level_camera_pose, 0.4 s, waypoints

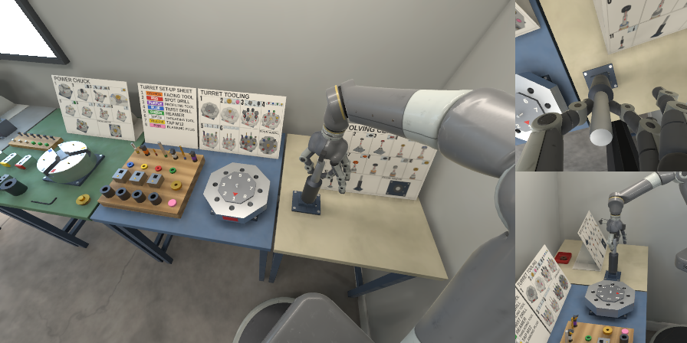R 211 564 438, 1 100 0, 87 -1 -49, 22, tips 0 -24 175, 30 95 176, 0 21 177, -30 95 176. Base. Head 46 52. Camera 1636, 0 79 61, 100 0 0
R553641359501600500587499451022t500500500i500500500m500500500r500500500 B500500500 E500500

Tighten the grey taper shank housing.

R552641359500600500554500416005t500533484m500453472
